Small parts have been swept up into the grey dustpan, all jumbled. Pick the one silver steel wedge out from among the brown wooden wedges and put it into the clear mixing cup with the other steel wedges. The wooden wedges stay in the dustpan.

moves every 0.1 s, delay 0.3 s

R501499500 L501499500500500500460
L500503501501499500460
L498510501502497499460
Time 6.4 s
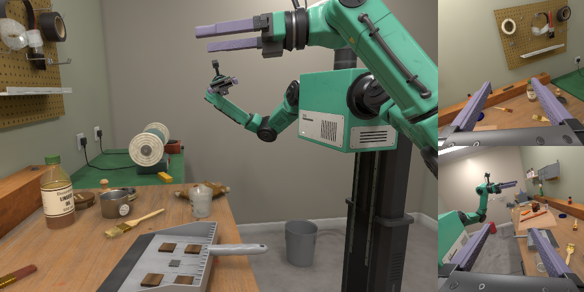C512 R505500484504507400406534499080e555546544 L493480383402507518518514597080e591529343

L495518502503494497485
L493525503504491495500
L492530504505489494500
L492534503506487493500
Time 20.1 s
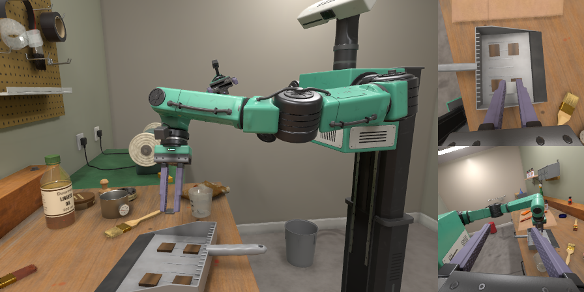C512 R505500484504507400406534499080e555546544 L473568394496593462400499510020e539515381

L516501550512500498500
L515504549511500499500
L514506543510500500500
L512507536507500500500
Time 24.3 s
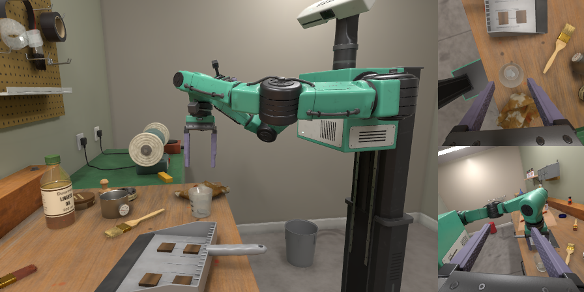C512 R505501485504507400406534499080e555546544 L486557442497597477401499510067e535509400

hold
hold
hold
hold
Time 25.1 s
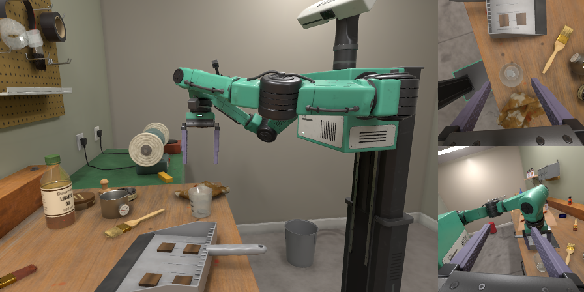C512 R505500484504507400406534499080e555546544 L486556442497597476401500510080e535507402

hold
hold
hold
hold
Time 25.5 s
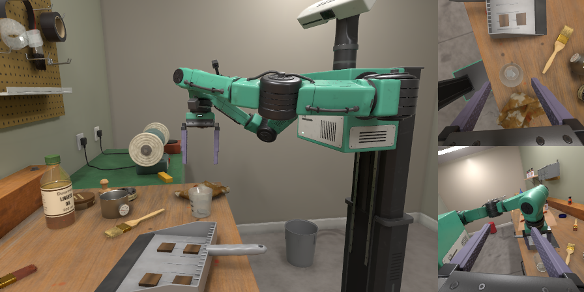C512 R505500484504507400406534499080e555546544 L486556442497597476401500510080e535507402

done
